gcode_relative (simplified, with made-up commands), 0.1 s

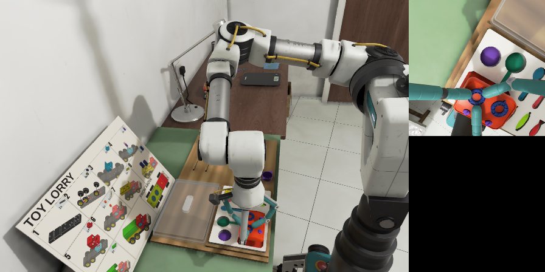R 340 160 40, 0 0 -100, 5 -100 0, 20, tips 0 -15 166, 15 8 168, -15 8 168. Camera 255 610 699, 30 -76 -58, -95 -30 -9

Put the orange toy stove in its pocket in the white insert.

G91 G1 X0.0 Y0.0 Z0.0 A0.0 B0.0 C0.0 S4.9
